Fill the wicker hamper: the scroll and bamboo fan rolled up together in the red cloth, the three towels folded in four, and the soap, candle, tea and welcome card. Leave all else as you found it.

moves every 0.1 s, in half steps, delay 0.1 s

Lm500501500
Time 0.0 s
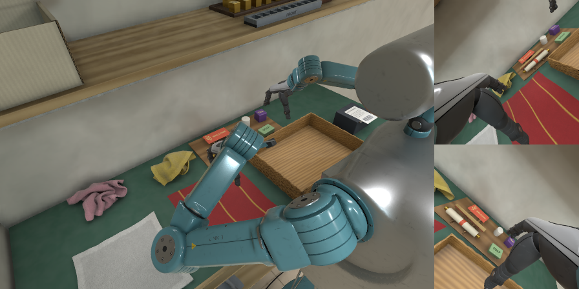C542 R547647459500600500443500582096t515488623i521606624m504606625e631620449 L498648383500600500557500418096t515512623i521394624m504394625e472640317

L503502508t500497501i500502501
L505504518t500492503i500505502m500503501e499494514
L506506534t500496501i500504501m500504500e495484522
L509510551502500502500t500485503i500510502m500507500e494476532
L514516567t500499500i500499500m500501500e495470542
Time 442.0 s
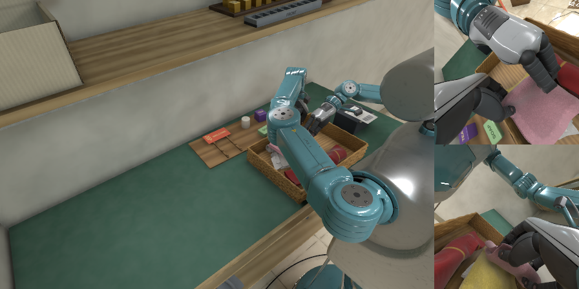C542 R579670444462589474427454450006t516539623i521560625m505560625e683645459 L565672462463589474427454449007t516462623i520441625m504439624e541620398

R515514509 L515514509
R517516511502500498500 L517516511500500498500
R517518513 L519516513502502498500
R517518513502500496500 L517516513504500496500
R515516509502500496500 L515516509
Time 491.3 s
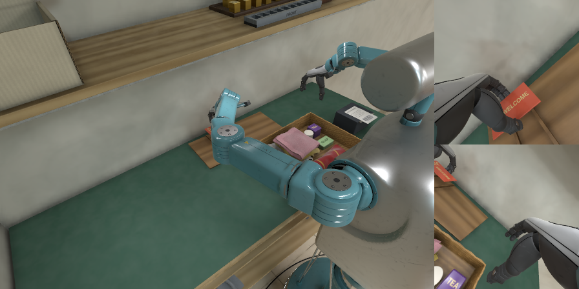C542 R592654499500600500443500582084t515497625i521596626m504596625e677621473 L491681480500600500556500417056t515491625i521419626m504419625e501625386

hold
L502494498
L506486496
L510478493
L513474491
L519468491
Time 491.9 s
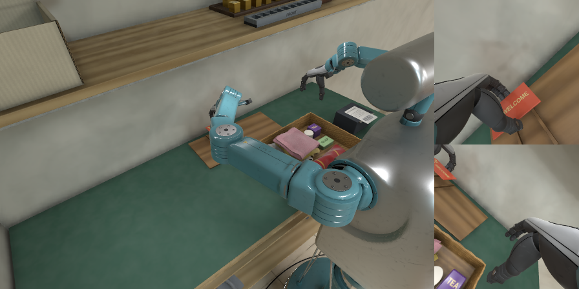C542 R592654499500600500443500582084t515497625i521596626m504596625e677621473 L492678478500600500556500417056t515491625i521419626m504419625e500623385

L525466488e491474493
L529468486
L531474484
L533480486
L529484488
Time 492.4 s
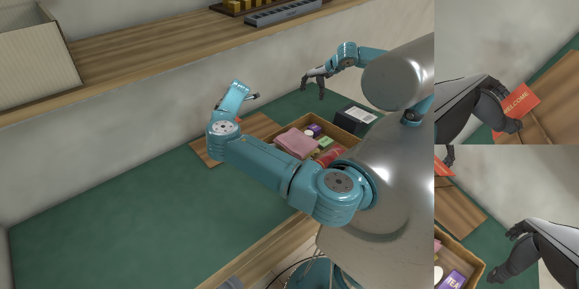C542 R592654499500600500443500582084t515497625i521596626m504596625e677621473 L501669475500600500556500417056t515491625i521419626m504419625e497617383

L524488492
L516492495
L508498497
L502500498
hold
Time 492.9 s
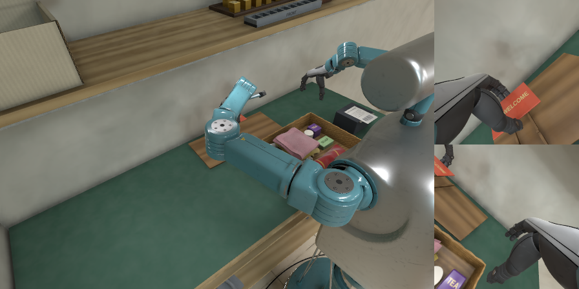C542 R592654499500600500443500582084t515497625i521596626m504596625e677621473 L504668473500600500556500417056t515491625i521419626m504419625e497617382

L500500500
B499500500
B490500500
B476500500
B461500501
B452500501
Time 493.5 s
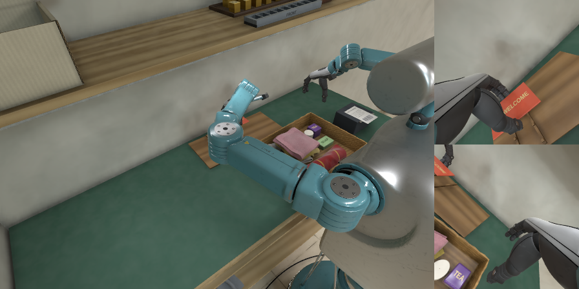C542 R595655494501600499443501582084t515497625i521596626m504596625e680621469 L508668468500600500556500417056t515491625i521419626m504419625e499617378

B451500501
B459500501
R500502502 B474500500
B490500500
hold
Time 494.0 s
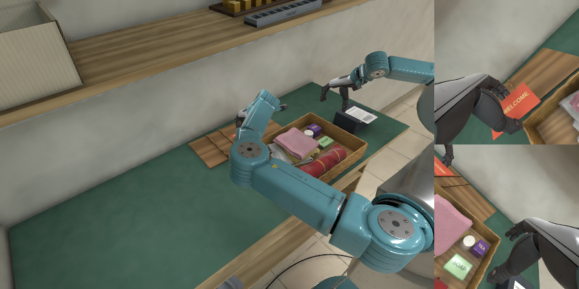C542 R607654475500600500443500582084t515497625i521596626m504596625e693621450 L520667450500600500556500417056t515491625i521419626m504419625e512617359

hold
hold
hold
hold
hold
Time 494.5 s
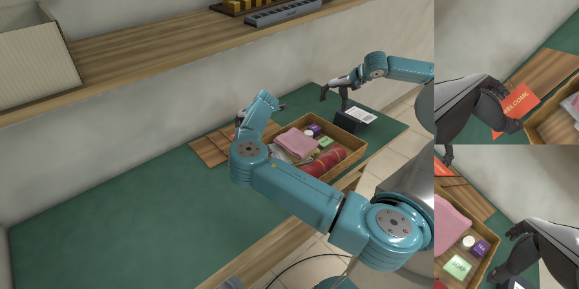C542 R607654476500600500443500582084t515497625i521596626m504596625e692621450 L519667451500600500556500417056t515491625i521419626m504419625e512617359

L508500499
L520498497
L532498496
L544496495500498500500
L556496494
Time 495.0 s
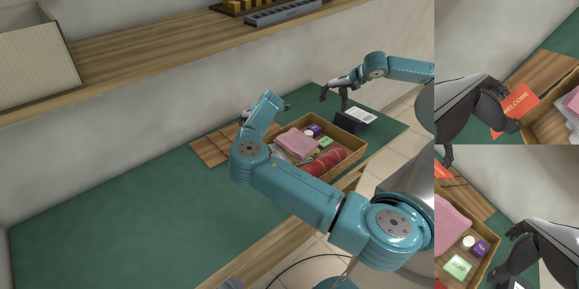C542 R606654476500600500443500582084t515497625i521596626m504596625e692621450 L524667450500600500556500417056t515491625i521419626m504419625e512616360

L564498492
L567498490
L567498490500498500500
L567498490e521490521
L567500488
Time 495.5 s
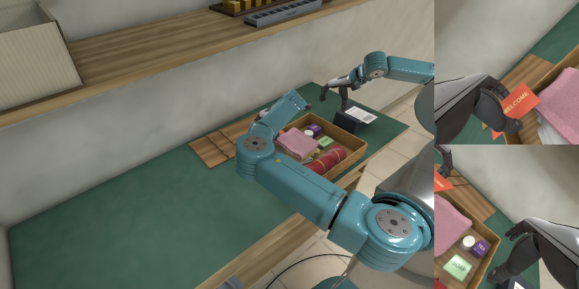C542 R606654476500600500443500582084t515497625i521596626m504596625e692621450 L541667448500600500558500418056t515491625i521419626m504419625e516616364

L567500488498500500500
L567502488
L567502486
L567502484
L569502483
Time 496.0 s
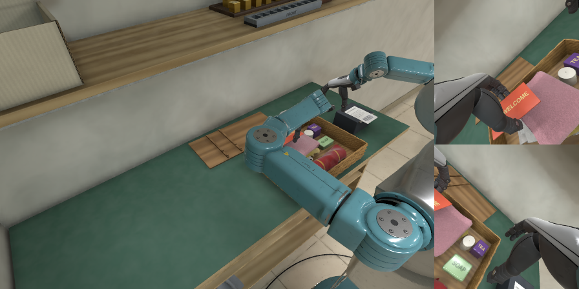C542 R607654476500600500443500582084t515497625i521596626m504596625e692621450 L561667444500600500558500418056t515491625i521419626m504419625e524615371

L569502485
L569504483e536496524
L567508482e538496524
L565508482
L563510482
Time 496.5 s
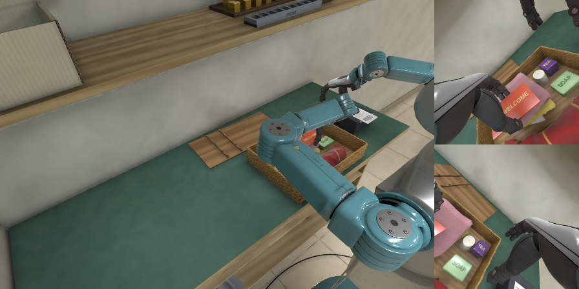C542 R607654476500600500443500582084t515497625i521596626m504596625e692621450 L577668440500600500558500418056t515491625i521419626m504419625e531615376

L561512482
L557518480
L553530481
L549542481e533546512
L531546486e520552505
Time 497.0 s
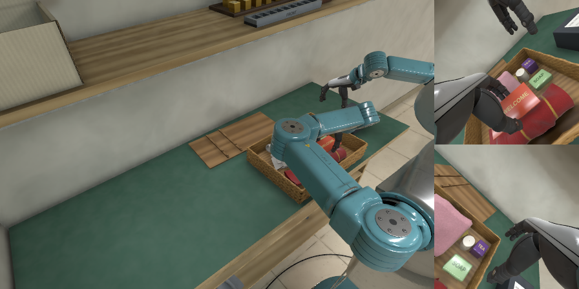C542 R607654476500600500443500582084t515497625i521596626m504596625e692621450 L594675435500600500558500418056t515491625i521419626m504419625e543621381

L514544493e510548499
L504536498e504538496
L502526498e502532496
L500512500
L498504500
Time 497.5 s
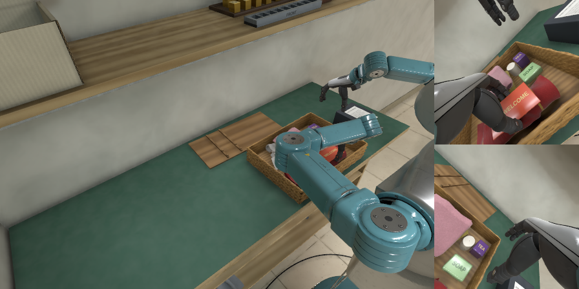C542 R607655476500600500443500582084t515497625i521596626m504596625e692621450 L596683434500600500558500418056t515491625i521419626m504419625e544630381

hold
hold
L500502500
L500504500
L500508500
L500510500
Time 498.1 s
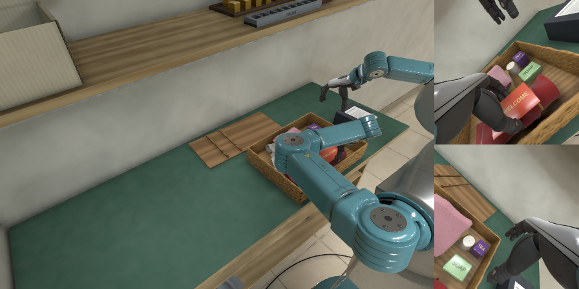C542 R607654476500600500443500582084t515497625i521596626m504596625e692621450 L595684434500600500558500418056t515491625i521419626m504419625e544631381

L500510500
L500510500e502518496
L500508500e502524496
L500506500e502520496
Le502512498
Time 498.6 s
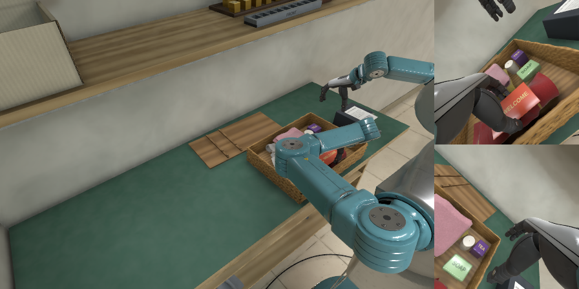C542 R607655476500600500443501582084t515497625i521596626m504596625e692621450 L596686434500600500557500418056t515491625i521419626m504419625e545635380

hold
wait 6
L500502500
hold
hold
L500502500m500502500
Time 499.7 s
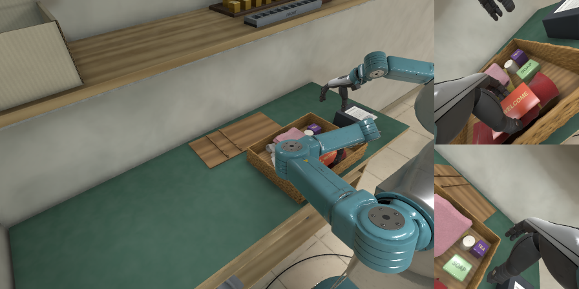C542 R607654476500600500443500582084t515497625i521596626m504596625e692621450 L595687434500600500558500418056t515491625i521419626m504419625e545636380

Lt500497500i500501500m500499500
Lt500501500i500496500m500495500
Lt500503500i500493500m500493500
Lt500504500i500493500m500493500
Lm500496500
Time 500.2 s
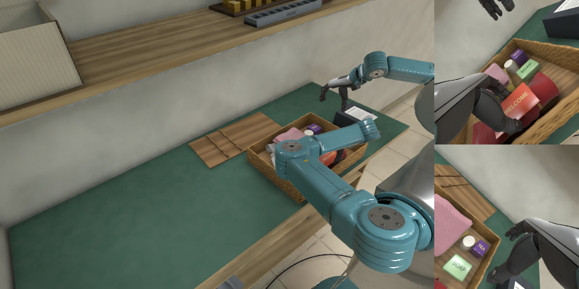C542 R607654476500600500443500582084t515497625i521596626m504596625e692621450 L596687434500600500558500418063t515492625i521414626m504414625e545636380

hold
hold
hold
L500494500
L500486500
L500476500
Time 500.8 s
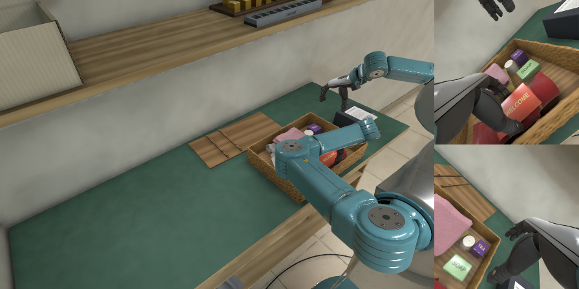C542 R607654476500600500443500582084t515497625i521596626m504596625e692621450 L596686434500600500558500418068t515495625i521411626m504412625e545636380

L502468500m500499500
L502464498
L502464498
L500472500
L500482500
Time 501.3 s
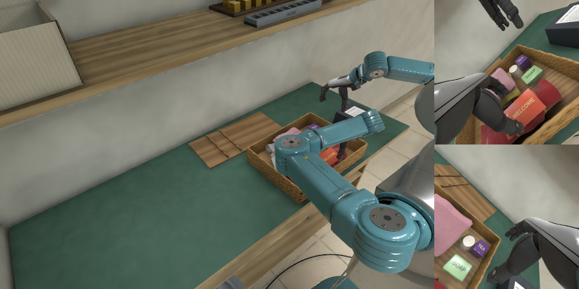C542 R607654476500600500443500582084t515497625i521596626m504596625e692621450 L596677433500600500558500418069t515495625i521411626m504411625e544632380

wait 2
L500500500
hold
Rt500499500i500501500m500501500 L498498500t500502500i500498500m500499500
L496490498e494482500
Rt500497500i500503500m500503500 L492478497t500504500i500496500m500496500e488468501
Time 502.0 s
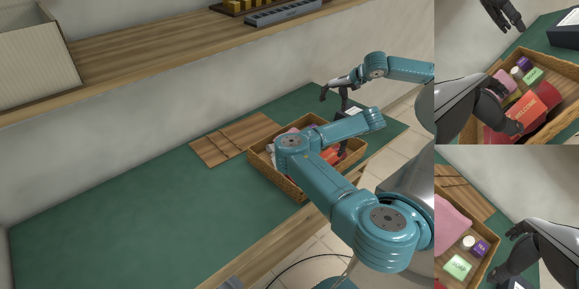C542 R606654476500600500443500582086t515496625i521597626m504597625e692621450 L595675433500600500558500418071t515496625i521410626m504410625e544630381

L484462495e480448499
Rt500497500i500503500m500504500 L475452492t500504500i500496500m500496500e474436496
L463450488t500504500i500497500m500497500e465436488
Ri500501500 L453456483t500504500i500496500m500496500e455440479
L442464478500502500500t500503500e444456470
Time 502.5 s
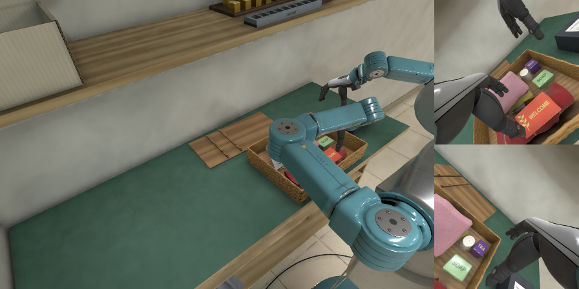C542 R607654476500600500443500582093t515493624i522601626m504601625e692621450 L588664430500600500558500418082t515502625i522404626m504405625e536615378

Rt501499500i500501500m500501500 L434470474500504500500t500504500i500496500m500496500e437474462
L428474471500506500500e429486453
Rt500498500i500501500m500502500 L422478467500508500500t500503500i499497500m500496500e428490445
L420482467498508500500e428494439
Ri500502499 L420486467498508500500t500502499i500498499m500497500e429498432
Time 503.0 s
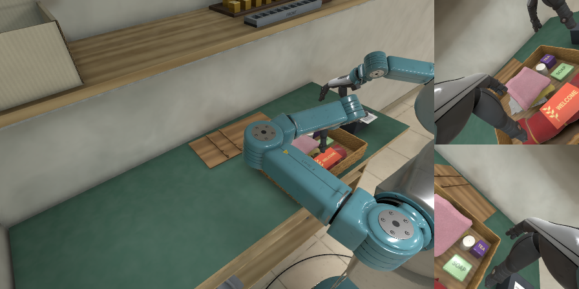C542 R606654476500600500443500582096t515491624i522602626m504603625e692621450 L568657422500600500553500415093t515507625i521399626m504399625e517610365

Rt500499500 L422490467500508500500e435498428
Ri500502499m500502500 L424492467500508500500t500503499i500497499m500497500
L424494465500508500500
Rt500498500i500502500 L424496467500508500500i500499500m500499500
L424496467498508502500t500502500i500499500m500498500
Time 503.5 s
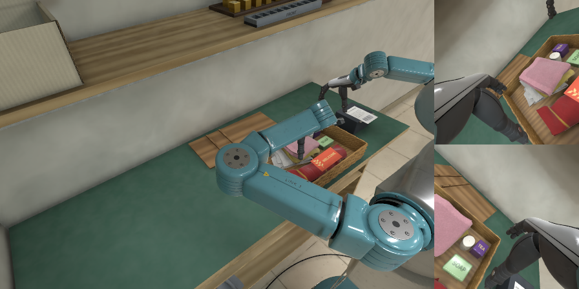C542 R607654476500600500443500582096t515490624i522604625m504605625e692621450 L550655414500600501547500412096t515510624i521396625m504396625e505611348

Rt500499500 L428496467498510502500t500501500m500499500
Ri499500500m500501500 L436498470500508500500t501501500i500498500m500498500
Rt500499500i499501500 L444500474500508500500t501501500m500498500e479502431
L459500481
L473498488500504500500
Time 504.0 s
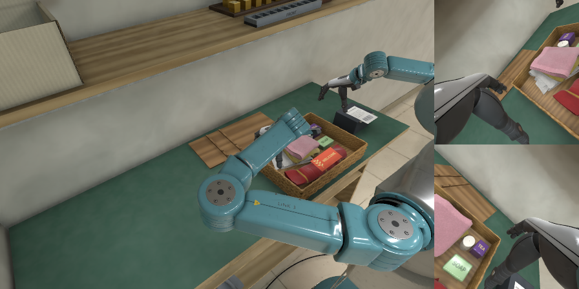C542 R606654476500600500443500582096t515488623i521605624m504606625e692621450 L532654405500600500539500408096t515512623i521396625m504394625e496612325

L488500495
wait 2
L500500500
R500498500 L500498500
R500486498e496508498 L500488498e502512502
R500470498e490510495 L500470498e506520504
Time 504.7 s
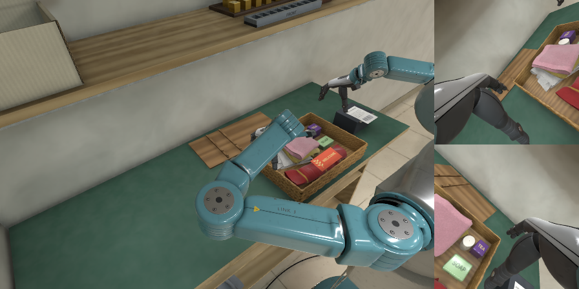C542 R607654476500600500443500582096t515487623i521604625m504606625e692622450 L530654405500600500538500408096t516512623i521396625m504394625e496614323

R502456498e487504491 L500456498e510516505
R502448500502500500500e483496489 L502448500e515508509
R500450502e483492489 L502450500e517502509
R498458502500500500500e483492489 L500458502e516502507
R498474500e485496487 L498474502e516506505
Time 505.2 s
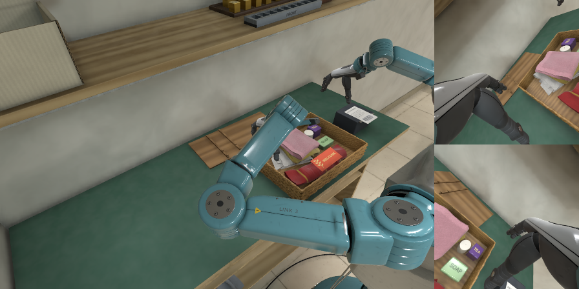C542 R607643476500600500442500582096t515487623i521604625m504606625e689621448 L531643404500600500538500408096t516512623i521396625m504394625e498616325

Re485510489 Le514518505
R500500502
hold
R500498502500500500500
hold
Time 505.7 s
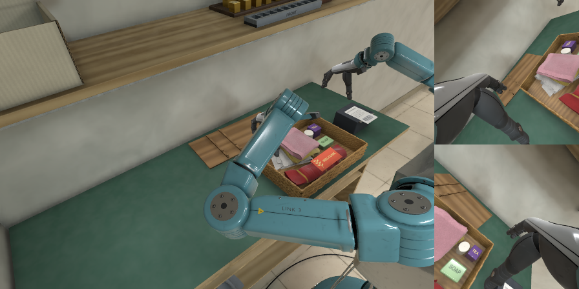C542 R606640476500600500443500582096t515487623i521604625m504606625e686622446 L530640405500600500538500408096t516512623i521396625m504394625e501618326

hold
hold
hold
hold
hold
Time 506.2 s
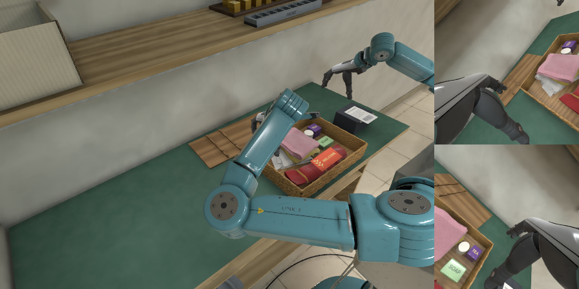C542 R607639476500600500443500582096t515487623i521604625m504606625e686622446 L531640405500600500538500408096t516512623i521396625m504394625e501618326

L498500500
hold
hold
hold
hold
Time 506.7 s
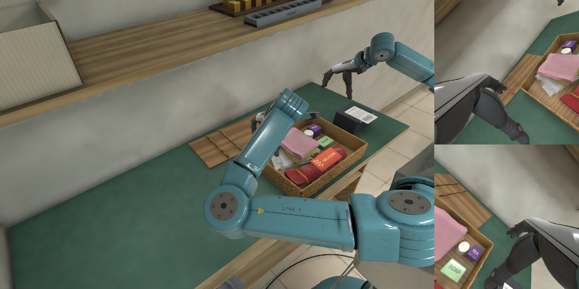C542 R606639476500600500443500582096t515487623i521604625m504606625e686622446 L530640405500600500538500408096t516512623i521396625m504394625e501618326

done
